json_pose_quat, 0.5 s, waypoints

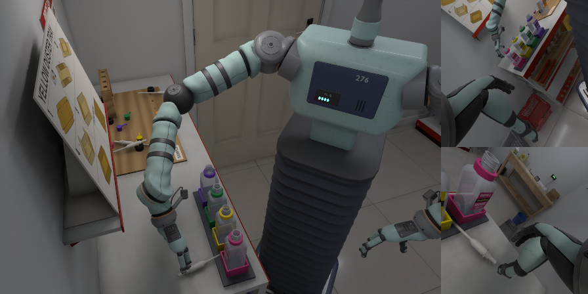R 541 -252 93, 0 0 -100, 55 84 0, 51, tips 12 8 105, 18 71 105, 4 71 106. L 334 207 184, 0 1 -100, -50 87 0, 81, tips 13 10 103, 18 -89 104, 3 -90 105. Base. Camera 906 49 879, -68 -35 -65, -47 89 1
{"right": {"position": [0.541, -0.252, 0.093], "rotation": [0.001, -0.286, -0.958, -0.001], "gripper": 0.051, "thumb": [0.012, 0.008, 0.105], "index": [0.018, 0.071, 0.105], "middle": [0.004, 0.071, 0.106]}, "left": {"position": [0.334, 0.207, 0.184], "rotation": [0.003, -0.257, 0.966, 0.002], "gripper": 0.081, "thumb": [0.013, 0.010, 0.103], "index": [0.018, -0.089, 0.104], "middle": [0.003, -0.090, 0.105]}, "base": [0.000, 0.000, 0.000]}

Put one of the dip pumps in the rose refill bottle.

{"right": {"position": [0.545, -0.248, 0.092], "rotation": [0.002, -0.286, -0.958, 0.001], "thumb": [0.013, 0.008, 0.105]}, "left": {"position": [0.338, 0.211, 0.182], "rotation": [0.001, -0.258, 0.966, 0.001]}}
